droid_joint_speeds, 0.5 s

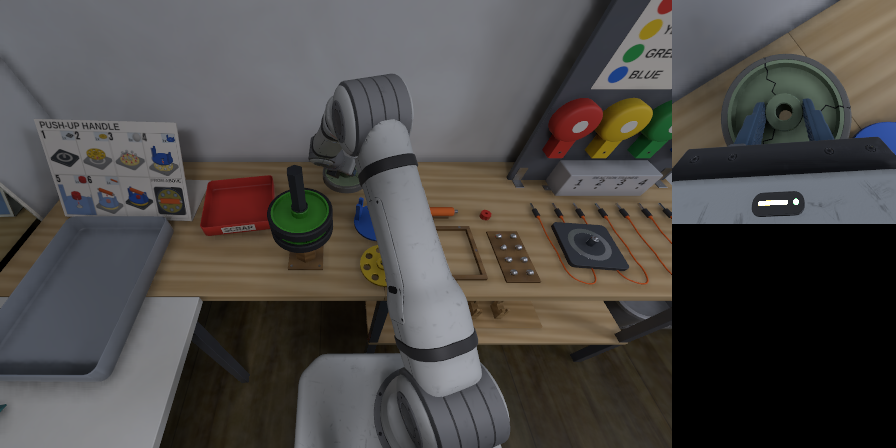R joints -17 50 89 -69 30 -74, 759 111 90, 56 -31 -77, -49 -87 0, 43. Torso joints 517. Base. Camera 0 149 742, 63 0 -78, -1 -100 0

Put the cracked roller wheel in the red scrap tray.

[-0.21, -0.11, -0.17, 0.43, 0.01, -0.64, 0.69, 0.000, 0.000, 0.000, 0.000]
